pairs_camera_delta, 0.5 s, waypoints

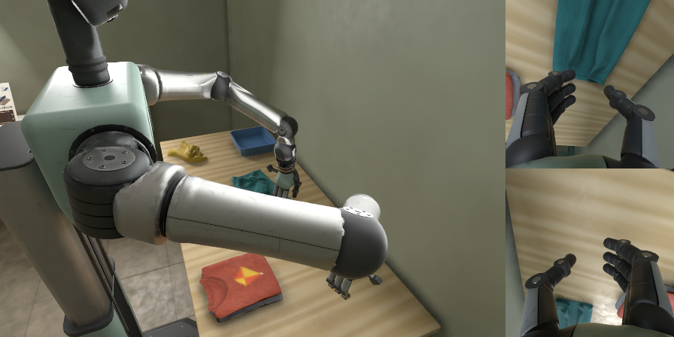R 282 340 868, 13 79 60, -76 47 -45, 42, tips 0 -31 145, 23 29 147, 0 29 147, -23 28 147. L 142 118 1137, 13 78 61, 73 -49 47, 44, tips 0 31 145, 23 -30 147, 0 -30 146, -23 -30 147. Base. Camera 897, 0 -82 -57

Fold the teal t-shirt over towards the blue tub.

R: position x=+0 y=+0 z=+0 grip=+1 thumb thumb_x=+0 thumb_y=+0 thumb_z=+0 index index_x=+0 index_y=+0 index_z=+0 middle middle_x=+0 middle_y=-1 middle_z=+0 ring ring_x=+0 ring_y=+1 ring_z=+0 | L: position x=+6 y=+25 z=+5 rotation rx=-4.1 ry=-27.0 rz=-17.2 grip=-1 thumb thumb_x=+0 thumb_y=+0 thumb_z=+0 index index_x=+0 index_y=+1 index_z=+0 middle middle_x=+0 middle_y=+0 middle_z=+0 ring ring_x=+0 ring_y=+0 ring_z=+0 | base forward=+0 left=+0 turn_left=+0.0
